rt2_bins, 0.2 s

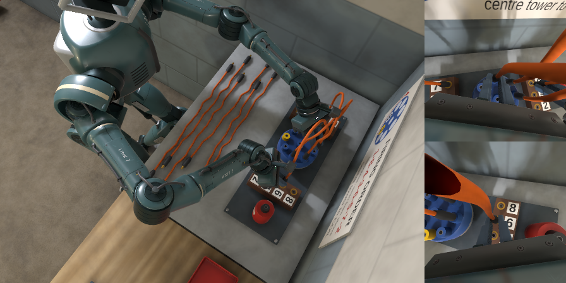R 605 -210 92, 58 5 -82, 8 -100 0, 14. L 685 -88 143, 45 -38 -81, -65 -76 0, 14. Base. Camera 441 -619 1139, -7 42 -90, 98 22 3

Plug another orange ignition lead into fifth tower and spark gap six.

0 130 127 123 128 128 128 255 128 127 123 128 128 128 255 128 128 128
